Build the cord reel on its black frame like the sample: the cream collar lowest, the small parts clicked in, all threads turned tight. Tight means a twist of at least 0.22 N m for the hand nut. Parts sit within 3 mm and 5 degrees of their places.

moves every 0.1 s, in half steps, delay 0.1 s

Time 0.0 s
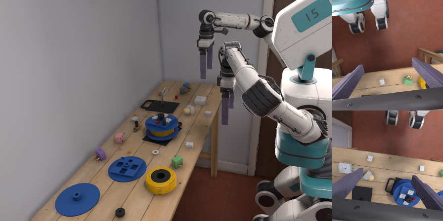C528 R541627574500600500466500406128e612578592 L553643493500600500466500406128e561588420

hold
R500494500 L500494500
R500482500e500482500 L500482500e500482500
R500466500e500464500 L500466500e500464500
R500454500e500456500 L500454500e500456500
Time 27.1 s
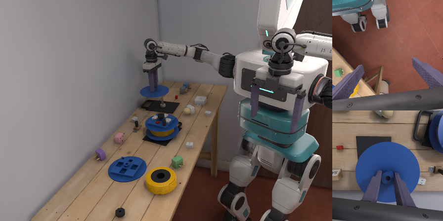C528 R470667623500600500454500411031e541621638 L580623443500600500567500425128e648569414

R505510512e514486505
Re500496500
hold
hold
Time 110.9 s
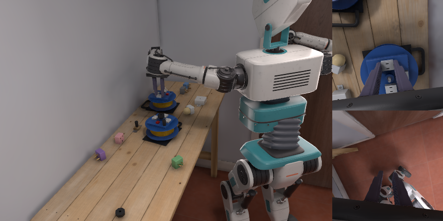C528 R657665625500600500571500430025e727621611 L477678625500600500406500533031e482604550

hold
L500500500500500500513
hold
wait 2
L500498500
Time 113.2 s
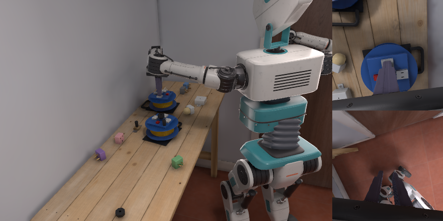C528 R657665625500600500571500430025e727620611 L477677625499600501406499533000e482604550

L498536498
L498524498
L498510498e502492502
L498498498e502488500
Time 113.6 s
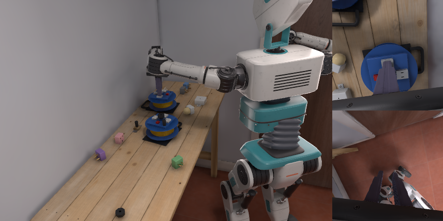C528 R657665625500600500571500430025e727621611 L477677625499600501406499534000e482604550

L498490498500500500540e500494500
L500488500500500500540e500498498
L502492500500500500540
L500500500500500500540
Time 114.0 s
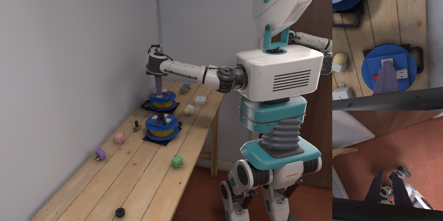C528 R657665625500600500571500430025e726621611 L477675625500600500406500534000e483603550

L500500500500500500525
L500500500
L500502500
L500512500
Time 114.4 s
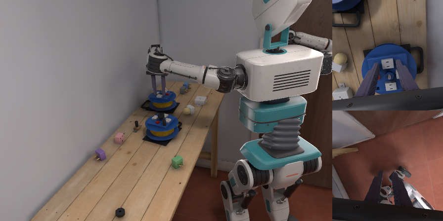C528 R657665625500600500571500430025e726621611 L477675625500600500406500534044e483602550

L500520500
L500516500
hold
hold
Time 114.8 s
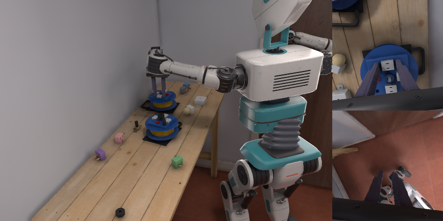C528 R657665625500600500571500430025e726621611 L477678625500600500406500534044e483604550

L500500500500500500460
L500500500500500500460
L500500500500500500460
L500500500500500500468
L500498500
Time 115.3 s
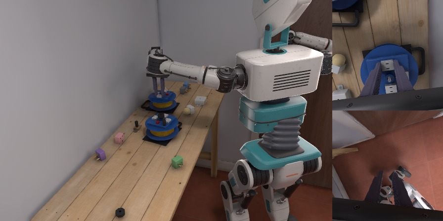C528 R657665625500600500571500430025e727621611 L477678625500600500406500534031e482604550

L500494500
L500492502
L500494500
hold
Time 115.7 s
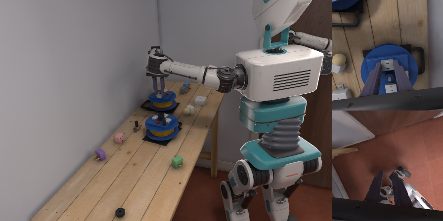C528 R657665625500600500571500430025e727621611 L477677625500600500406500533031e483603550

hold
hold
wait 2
L500484500
L500470500
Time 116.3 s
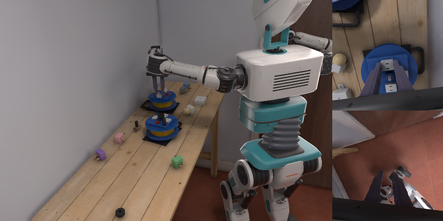C528 R657665625500600500571500430025e727621611 L477677625500600500406500534031e483603550

L500476500
hold
hold
hold
L498506500500502500500
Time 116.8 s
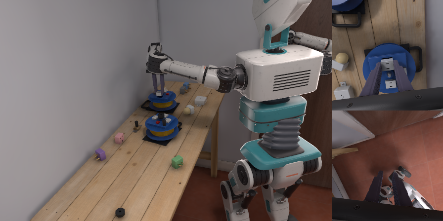C528 R657665625500600500571500430025e727621611 L477672625500600500406500534031e483602550

L498514502500504500500
L498518502
L500518500
L500518500
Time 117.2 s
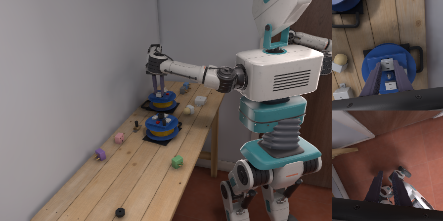C528 R657665625500600500571500430025e727621611 L477675625500600500406500535031e483603550

L500524500
hold
hold
L498514500
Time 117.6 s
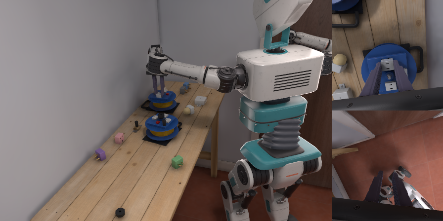C528 R657665625500600500571500430025e727621611 L477675625499600501406499535031e483603550

L498504500
L500494500
L500486500
L500486498
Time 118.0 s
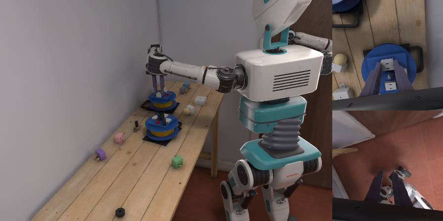C528 R657665625500600500571499429025e727621611 L477674625500600500406500535031e483603550

hold
L500500500
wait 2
L500504500500502500500
L500508500e502494504
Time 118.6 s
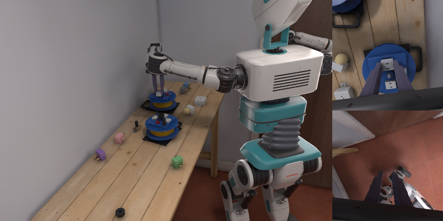C528 R657665625500600500571500430025e726621611 L477673625500600500406500535031e483603550

L500514500
L500516500
L500520500
L500518500
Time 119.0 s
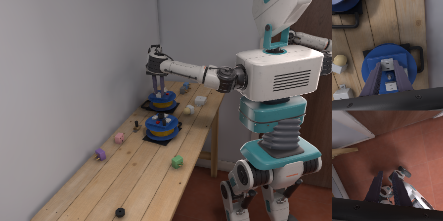C528 R657665625500600500571500430025e726621611 L477676625500600500407500536031e483603550

L500510500
hold
hold
L500502500500500500513
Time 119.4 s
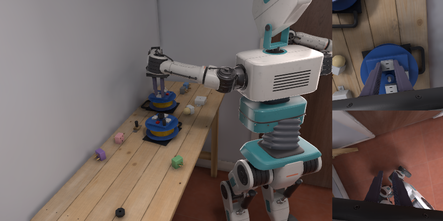C528 R657665625500600500571500430025e726621611 L477678625500600500407500536031e483604550

hold
hold
hold
hold
hold
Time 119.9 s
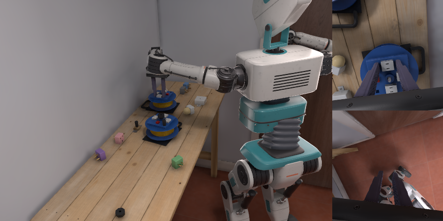C528 R657665625500600500571500430025e726621611 L477678625500600500407500536044e483604550

L500492500
L500480500
L500480500500500500460
L500490500500500500460
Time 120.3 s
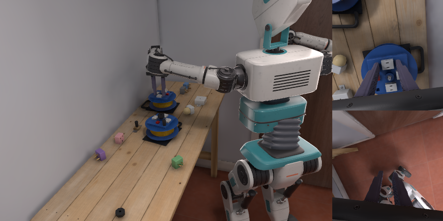C528 R657665625500600500571500430025e726621611 L477676625500600500407500536044e483603550

L500498500500500500460
L500500500500500500471
hold
hold
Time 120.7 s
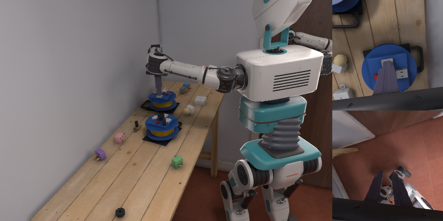C528 R657665625500600500571500430025e726621611 L477675625500600500407500536000e483603550

L500506500
L500514500
L500520500
L500522502
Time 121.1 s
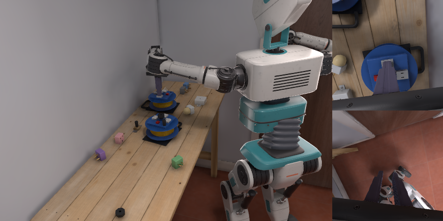C528 R657665625500600500571500430025e726621611 L477677625500600500407500536000e483603550

L500530502
L498540502
L500544502
hold
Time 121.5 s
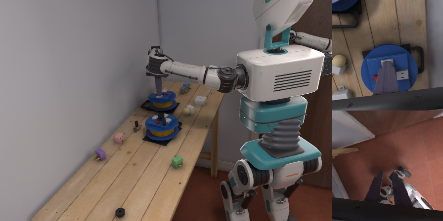C528 R657665624500600500571500430025e726621611 L477677625499600501407499536000e482604550

L500534502
L498520502
L500506502
L500492502
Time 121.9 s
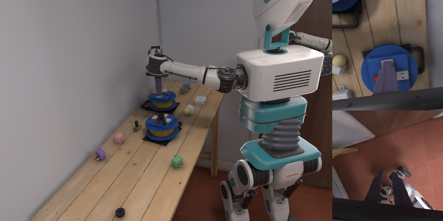C528 R657665625500600500571500429025e727621611 L477677625500600500407500536000e482604550

L500486502500500500540
L500488502500500500540
L500496500500500500540
L500500500500500500540
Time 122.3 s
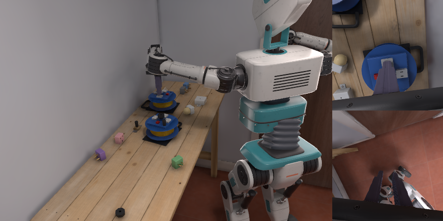C528 R657665625500600500571500429025e726621611 L477675625500600500407500536000e483603550

L500500500500500500540
L500500500500500500532
hold
hold
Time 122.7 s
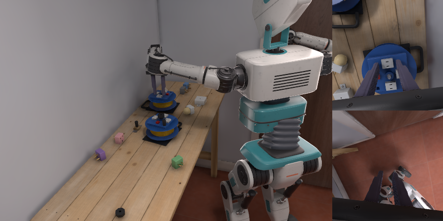C528 R657665625500600500571500430025e726621611 L477675625500600500407500536044e483603550

L500508500
L500518500e500500500
L500520500e500500498
hold
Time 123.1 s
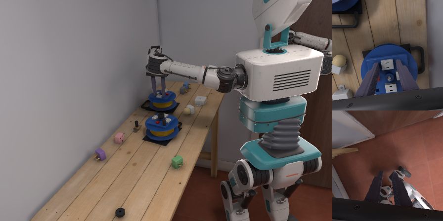C528 R657665625500600500571500429025e727621611 L477677625500600500407500536044e483604550

hold
L500500500500500500460
L500500500500500500460
L500500500500500500460
hold
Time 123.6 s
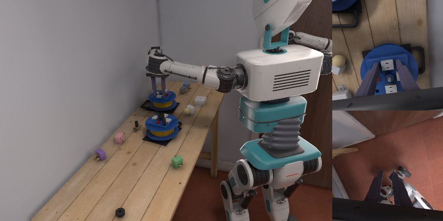C528 R657665625500600500571500430025e727621611 L477678625500600500407500536044e483604551

L500500500500500500469
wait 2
L500496500
L500492500
L500490500
hold
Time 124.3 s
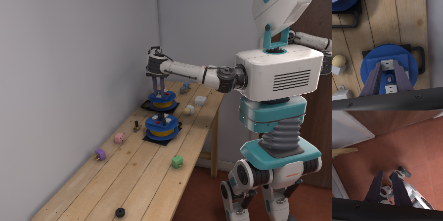C528 R657665625500600500571500430025e727621611 L477678625500600500407500536031e483603551

hold
hold
L500504502
L500506500502500500510
L500504500
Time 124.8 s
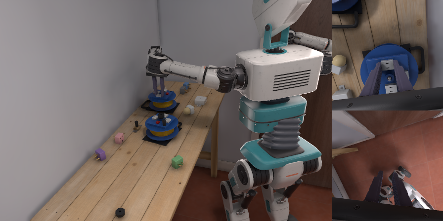C528 R657665625500600500571500430025e727621611 L477677625500600500407500536031e483603551

L500500500500500500500
hold
L500498500
L498476498
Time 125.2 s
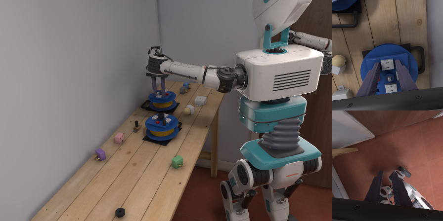C528 R657665625500600500571500430025e727621611 L477678625500600500407500536041e483604550

L496450494
L487444475
L474450453
L458464430
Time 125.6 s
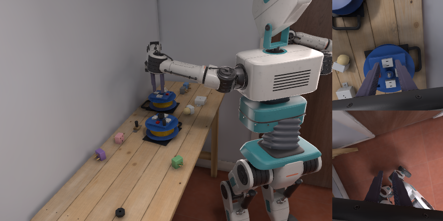C528 R657665625500600500571500430025e727621611 L475669623500600500407500536041e482602548

L448480413500500500497e482510423
L447492407e486514415
L447498405
L447504405
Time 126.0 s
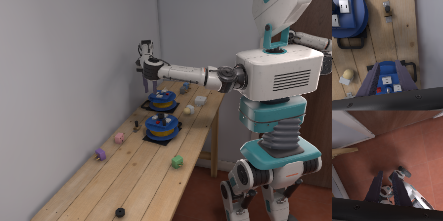C528 R657665625500600500571500430025e727621611 L465664605500600501407499536041e478603530

L447510407
L448522411
L452532419
L463540438
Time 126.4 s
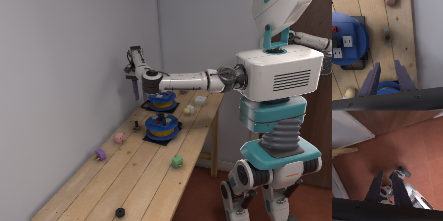C528 R657665625500600500571500429025e727621611 L453666584500600501407500536038e478612514

L474544457
L483548473
L489552481
L494552492
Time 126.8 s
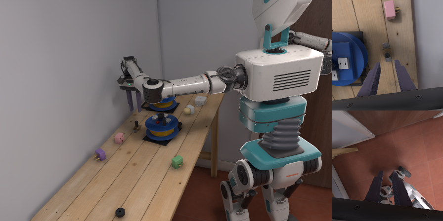C528 R657665625500600500571500429025e727621611 L447676574500600501407500536038e479617506

L498544496
L500526498
hold
hold
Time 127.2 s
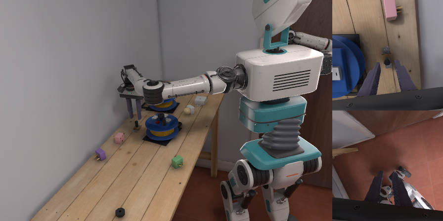C528 R657665625500600500571500430025e727621611 L446685572500600500407500536038e480618505

hold
L500516500
L500532498
L500536498
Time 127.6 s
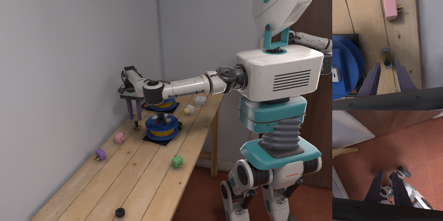C528 R657665625500600500571500430025e727621611 L446688572500600500407500536038e480618505

L500530498
L500516500
L500506500
hold
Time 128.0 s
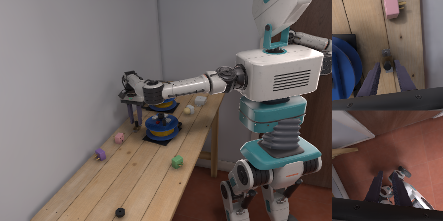C528 R657665625500600500571500430025e727621611 L446693572500600500407500536038e480619505

hold
L500500500500500500462
hold
hold
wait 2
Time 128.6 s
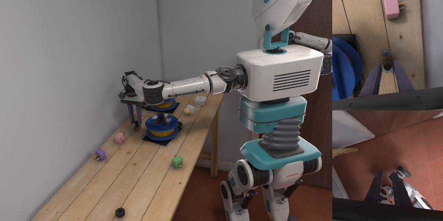C528 R657665625500600500571500430025e727621611 L446693572500600500407500536021e480619505

hold
L500494500
L500474500
L500450500
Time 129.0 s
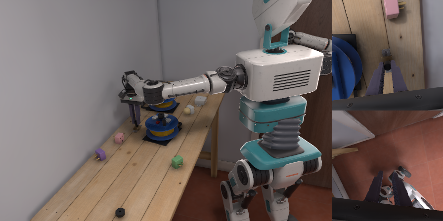C528 R657665625500600500571500430025e727621611 L446693572500600500407500536017e480619505

L502424502
L506408508
L517410525
L530420542
